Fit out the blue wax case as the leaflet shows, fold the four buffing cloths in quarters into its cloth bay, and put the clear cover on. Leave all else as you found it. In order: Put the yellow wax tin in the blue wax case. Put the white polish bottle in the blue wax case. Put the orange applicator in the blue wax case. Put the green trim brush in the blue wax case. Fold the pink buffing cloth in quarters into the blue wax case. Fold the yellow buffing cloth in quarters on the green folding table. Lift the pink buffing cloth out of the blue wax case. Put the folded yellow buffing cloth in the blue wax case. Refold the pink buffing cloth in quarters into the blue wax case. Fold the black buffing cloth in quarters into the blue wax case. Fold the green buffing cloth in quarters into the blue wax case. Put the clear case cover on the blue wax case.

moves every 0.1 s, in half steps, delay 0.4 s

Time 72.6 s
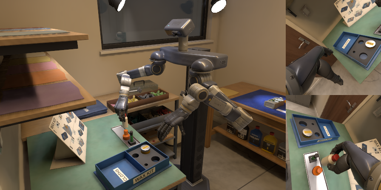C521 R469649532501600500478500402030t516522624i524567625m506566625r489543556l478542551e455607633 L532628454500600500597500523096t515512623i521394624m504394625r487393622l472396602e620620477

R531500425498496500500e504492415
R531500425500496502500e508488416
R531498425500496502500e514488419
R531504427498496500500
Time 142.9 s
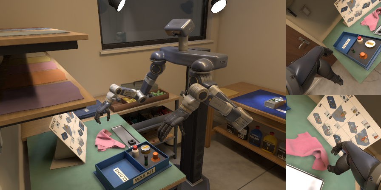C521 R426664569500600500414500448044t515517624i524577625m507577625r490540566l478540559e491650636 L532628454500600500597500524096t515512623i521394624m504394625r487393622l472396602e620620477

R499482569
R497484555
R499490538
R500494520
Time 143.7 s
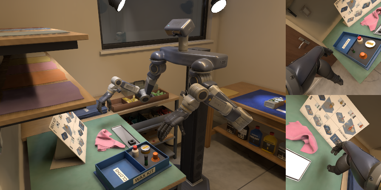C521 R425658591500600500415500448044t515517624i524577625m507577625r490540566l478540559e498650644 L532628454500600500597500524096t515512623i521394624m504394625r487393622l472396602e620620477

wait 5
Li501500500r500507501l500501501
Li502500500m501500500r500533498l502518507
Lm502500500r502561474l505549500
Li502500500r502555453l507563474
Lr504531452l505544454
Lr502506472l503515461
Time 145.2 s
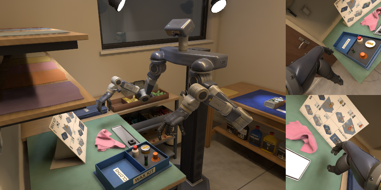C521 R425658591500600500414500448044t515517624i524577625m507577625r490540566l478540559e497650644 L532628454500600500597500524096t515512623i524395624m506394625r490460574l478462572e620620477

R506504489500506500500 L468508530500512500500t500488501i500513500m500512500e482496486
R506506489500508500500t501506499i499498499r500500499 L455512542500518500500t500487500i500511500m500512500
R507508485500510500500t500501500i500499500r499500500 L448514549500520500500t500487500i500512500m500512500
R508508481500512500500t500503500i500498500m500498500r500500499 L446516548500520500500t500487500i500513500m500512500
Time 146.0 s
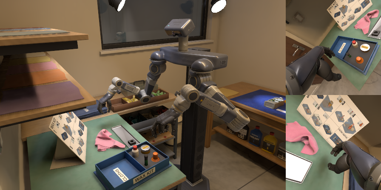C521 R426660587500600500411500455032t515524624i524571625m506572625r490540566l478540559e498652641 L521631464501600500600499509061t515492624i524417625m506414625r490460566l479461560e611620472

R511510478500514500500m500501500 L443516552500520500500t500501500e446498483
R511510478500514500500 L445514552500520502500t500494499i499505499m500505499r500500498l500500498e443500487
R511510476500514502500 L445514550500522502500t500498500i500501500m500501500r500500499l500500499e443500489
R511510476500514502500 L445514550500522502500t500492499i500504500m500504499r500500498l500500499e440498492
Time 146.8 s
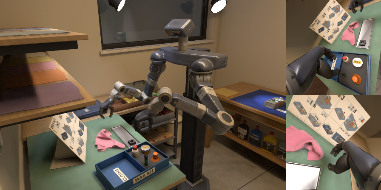C521 R430665576500600500403500475034t515522624i524571625m507571625r490540566l479539559e498653635 L496639485500600500597500477033t515477624i523429625m506429625r490460565l479461559e588619465

R511510476500514500500 L459532553500526500500
R511510476500514500500 L459534553502526500500
R508510479500514500500e484494489 L459534555502526502500e449504512
R507516483500512500500e489496492 L459534555500526502500
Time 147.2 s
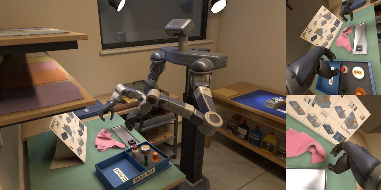C521 R432667571500600500401500486034t515522624i524571625m507571625r490540566l479539559e497653632 L484644496500600500592500461036t515479624i523428625m507428625r490460566l479461560e575620466

R509520485500510500500e498500491 L459534553500526502500
R509522485500510500500e500502490 L459534553500528500500
R507524487500508500500e502502492 L462540550500526500500
R504530493e509504496 L468550540500520502500
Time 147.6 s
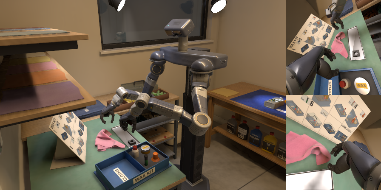C521 R433670566500600500400500496034t515522624i524571625m507571625r490540566l479539559e494653629 L475652508500600500582500443036t515479624i523428625m507428625r490460566l479461560e564621469

R503536496e516508501 L480560529500514502500
R504538499e516508501 L493568515
R504532499e514506503 L499572504
R502522500 L502574500
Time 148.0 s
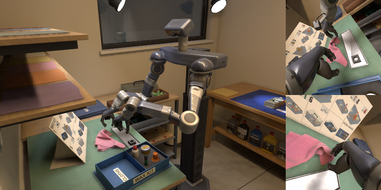C521 R435675563500600500400500503034t515522624i524571625m507571625r490540566l479539559e495653627 L465660519501600500569499428036t515479624i523428625m507428625r490460566l479461560e552622474

R502516500 L502568500
R502516502 L502552502
R502512502 L502532500
L502514500
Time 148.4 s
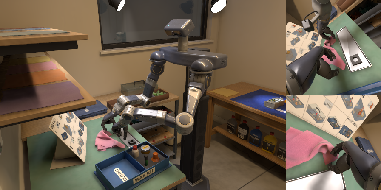C521 R435683562500600500400500503034t515522624i524571625m507571625r490540566l479539559e499655628 L463678521500600500566500425036t515479624i523428625m507428625r490460566l479461560e552628478

hold
hold
hold
hold
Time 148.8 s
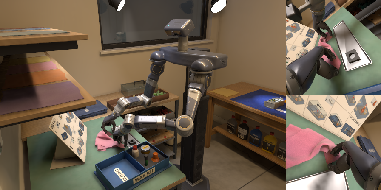C521 R435686562500600500400500503034t515522624i524571625m507571625r490540566l479539559e500655628 L463686521500600500566500425036t515479624i523428625m507428625r490460566l479461560e553632481

hold
R502498498
hold
L502498500
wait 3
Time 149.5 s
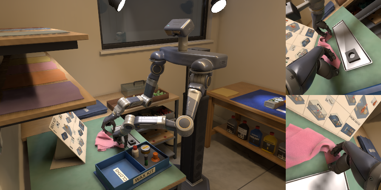C521 R435686562500600500400500503034t515522624i524571625m507571625r490540566l479539559e500655628 L463686521500600500566500425036t515479624i523428625m507428625r490460566l479461560e553632481

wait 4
R502506500 L502506500
R502512500 L502512500
R502516500 L502514502
R502514502 L502514500
R502508502 L502508500
R502502500
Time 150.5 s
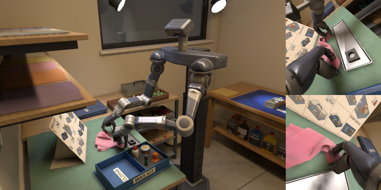C521 R435687562500600500400500503034t515522624i524571625m507571625r490540566l479539559e500655628 L463687521500600500566500425036t515479624i523428625m507428625r490460566l479461560e553632481

hold
Li501500501
hold
hold
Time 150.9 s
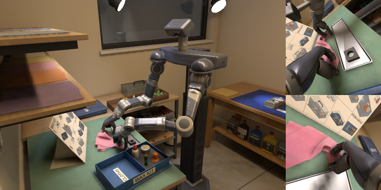C521 R435689562500600500400500503034t515522624i524571625m507571625r490540566l479539559e502656628 L463689521500600500566500425036t515479624i523428625m507428625r490460566l479461560e553633482

L504500501
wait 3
R502502500 L502504500
R502506500i500500501 L502508500i499500499
hold
hold
Lm499499501
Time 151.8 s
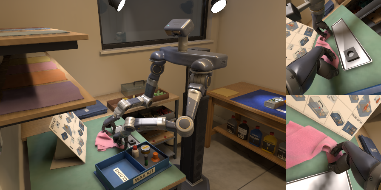C521 R435689562500600500400500503034t515522624i524571625m507571625r490540566l479539559e502656628 L463689521500600500566500425036t515479624i524428626m507428625r490460566l479461560e553633482

Rm500500501 Lt500497500m499501500
Lt500493499i500502500m500503499r500499498l500500498
R502506500i500501500 L502508498t501492499i500503500m500504499r500500497l501500497
R502510500 L502510498
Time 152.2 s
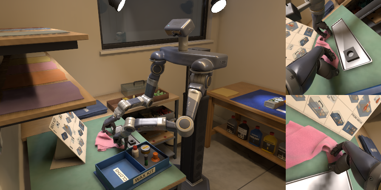C521 R435690562500600500400500503034t515522624i523571626m507571625r490540566l479539559e502656628 L463690522500600500566500425036t515479624i523428625m506428625r490460566l479461560e553633482

L502510498t500499500m500501500r500500497l501499497
Ri501502500 Lr500500497
Rm500502501 Lt500503501i500501501r500499498
Ri501503500 Lm500499501
Rt500503500i500497500m500496500 Lt500501500i500501500m500500501r500499501l500500501
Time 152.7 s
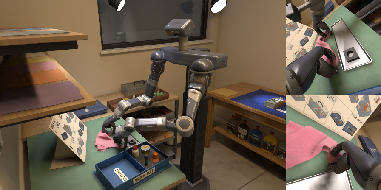C521 R435690562499600500400499503033t515522624i523570626m506570625r490540566l479539559e502656628 L463690522499600500566501425026t516471623i523429625m506432624r490460563l479461557e553633482

R504504501t500504500i500496500m500495500 L505508497t500495499i500504500m500503500r500499500l499500500
R504502501 L503504496t500492498i500505499m500504499r499499498l500500498
R504502501t500503500i500495500m500495500
Rt500503500i500495500m500495500 Lt500495499i500506499m500503499r500500497l501499498
Ri500495500m500495500 Lr500499497l500499498
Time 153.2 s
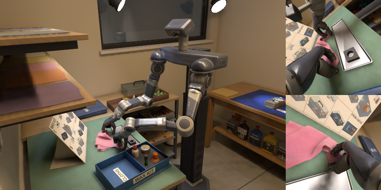C521 R435690562499600500400499503030t515524624i524569625m506569625r490540566l479539559e502656628 L463690522499600501566501425027t516473624i523429625m506432625r490459562l479460556e553633482

Rt500503501i500494500m500495500
Rt500503501i500494500m500494500 L504504499t500498500i499505499m500502500r500499498l500499498
Rt500504500i500493499
Rt500506499i499492499m500494499
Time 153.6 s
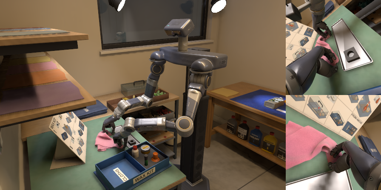C521 R435690562500600500400500503021t515528624i524565626m507563626r490540566l479539559e502656628 L463690522500600500566501425016t516465622i524432625m506436624r490458558l478459552e553633482

Rt500506499i499493499m500494499 Lt500498500i500504500m500501500
Ri500494500m500494500 Lm500501500
Rt500503500i500494499m500495500 Li500505500
Rt500503500i500493499m500495500 Lt500499500m500502500
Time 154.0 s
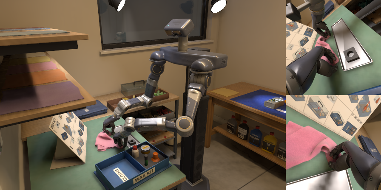C521 R435690562500600500400500503010t515533624i524558626m507557625r490540566l479539559e502656628 L463690522500600500566500425013t516464622i523434624m506438624r490457556l478458551e553633482

Rt500503500i499493499m500494499 Lt500498500i500505499
Rt500504501m500494500 Lm500502500
Rt500504500i499495499 Lt500498500i499505499m500502500
Rt500505500 Li499505499
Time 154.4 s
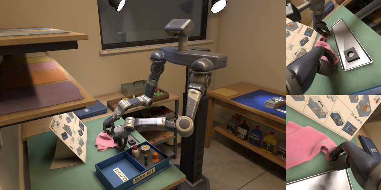C521 R435690562500600500400500503001t515536624i524553625m507552626r490540566l479539559e502656628 L463690522500600500566500425010t516462622i524435625m506439624r490457556l478458551e553633482

Rt500507499 Lt500498500
Lm500501500
Rt500507499 Li500504500m500502500
Rt500505498m499497498 Lt500498500
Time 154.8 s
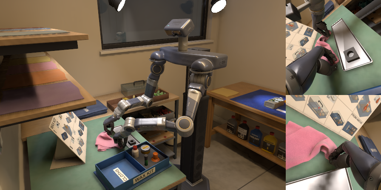C521 R435690562500600500400500503000t515539625i524548625m507548626r490540566l479539559e502656628 L463690522500600500566500425006t516460622i523437625m506442624r490457556l478458551e553633482

Rt501509496i499495498m499495497r500500498l500500499 Li500505500m500502500
Rt501513495i498494498m499494497r500500497l500500497 Lt500498499m500502500
R504502501500502500500t501512496 Lt500497499i499506499m500502500
Rr500500497 Lm500502499
Rr500500497l501501498
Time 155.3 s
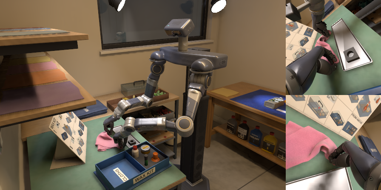C521 R435690562500600500400500503000t515541625i524549625m507548626r490540566l479539559e502656628 L463690522500600500566500425002t516459622i523439625m506443624r490457556l478458551e553633482

Rl501501498 Lm500502499
Rr500500497l500501498 Lm500502500
Rl500500498
Rr500501497l500500498 Lt500497499
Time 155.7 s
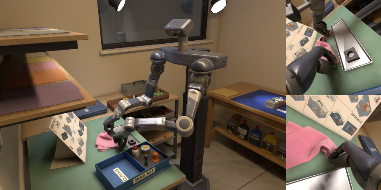C521 R435690562500600500400500503000t516542625i524548625m507548626r490540562l479540556e502656627 L463690522500600500566500425000t516457622i523442625m506445624r490457556l478458551e553633482

Rt501516494i497492497m498492496l500501498 Lt500492497i499507497m500504498l500501501
R502502500t502526488i496488494m498487492 L505504497t502483492i498512495m499509495r500500501
R502500500t504532483i494484492m497484490r500502499 L503502496t503477488i498515494m499512494
Rt505532483l500500499 Lr499500500
Ri499483492 Ll500499499
